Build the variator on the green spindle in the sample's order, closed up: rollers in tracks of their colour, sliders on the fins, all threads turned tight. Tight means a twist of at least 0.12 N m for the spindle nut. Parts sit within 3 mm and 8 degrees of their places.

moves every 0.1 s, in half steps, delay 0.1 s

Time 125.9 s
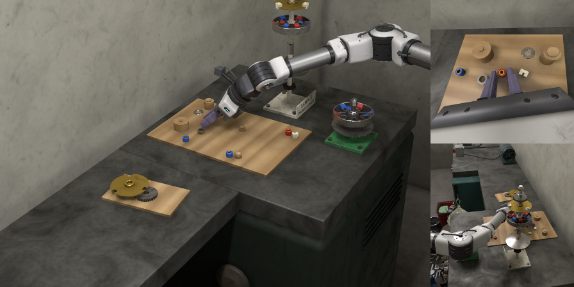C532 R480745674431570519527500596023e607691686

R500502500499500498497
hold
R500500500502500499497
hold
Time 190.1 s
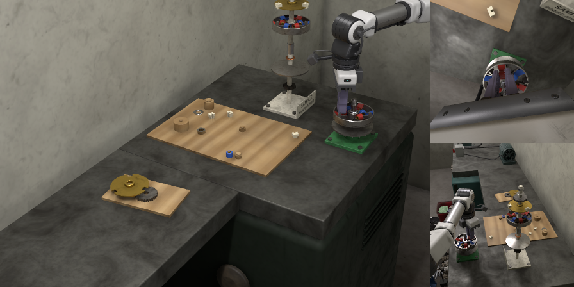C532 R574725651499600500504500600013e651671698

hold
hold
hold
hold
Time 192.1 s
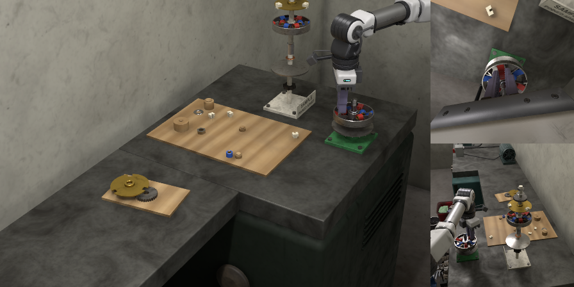C532 R574725652501600500504500600013e651670698

hold
hold
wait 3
R502500499
R502498499
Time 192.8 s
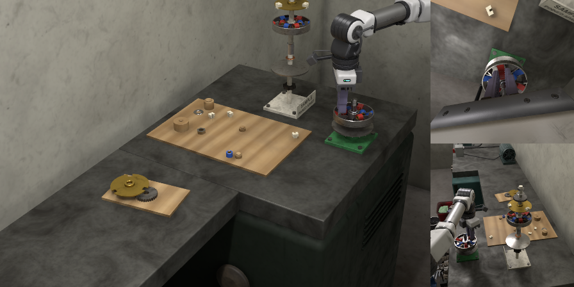C532 R574725652501600500504500600013e651670698

hold
R499498498501502502500
R498500497
R499502498
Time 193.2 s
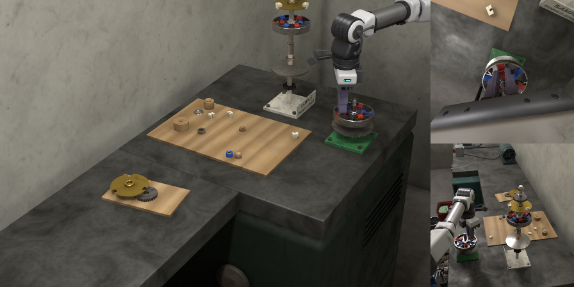C532 R574725651500600500504500600013e651670698

R500504500
R500506500
R500508500
R500500500
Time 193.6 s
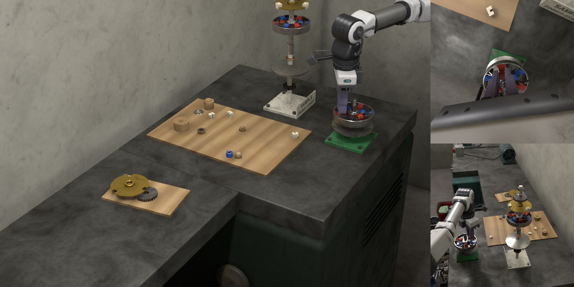C532 R574725651500600500505500600013e651670698

hold
hold
hold
hold
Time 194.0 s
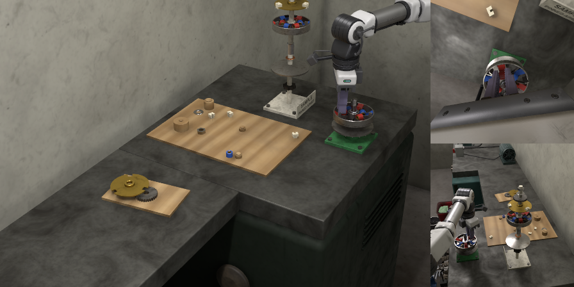C532 R574725651500600500505500600013e651670698

hold
hold
hold
hold
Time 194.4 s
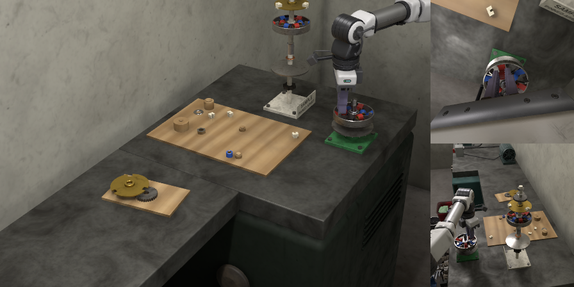C532 R574725651500600500505500600013e651670698

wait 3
R502498499
R502496499
R501498502
R499500503499498498500
hold
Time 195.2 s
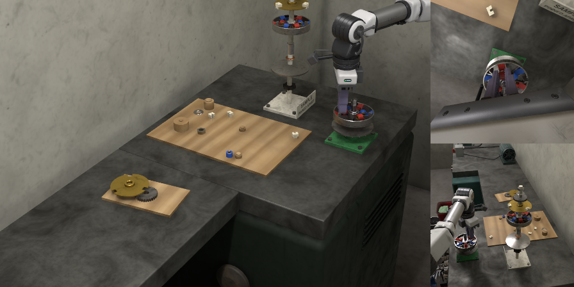C532 R574725651500600500505500600013e651670698

R500504500
R500506500
R500506500
R500506500
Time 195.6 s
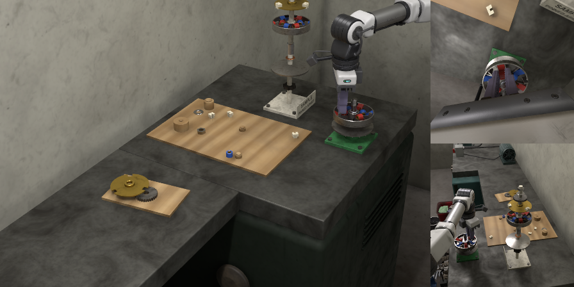C532 R574726651501600500504500600013e651670698

R500506500
R500506500
R500506500
R500506500
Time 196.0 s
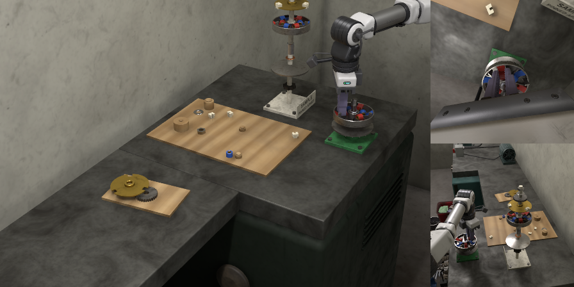C532 R574727651501600500504500600013e651671698

R500506500
R500508500
R500500500
hold
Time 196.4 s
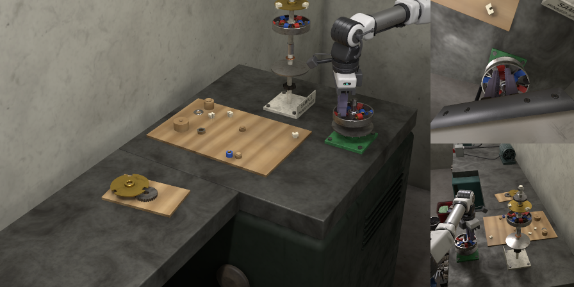C532 R574727651500600500504500600013e650671699

hold
hold
hold
hold
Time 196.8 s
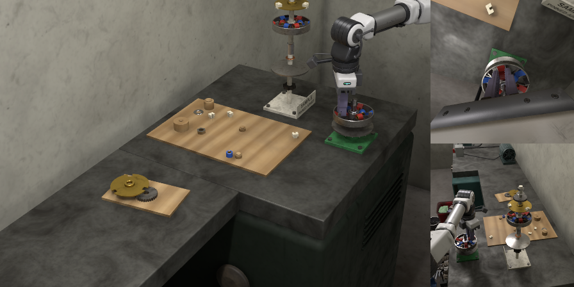C532 R574727651501600500504500600013e651671698

R500502500500500500507
hold
hold
hold
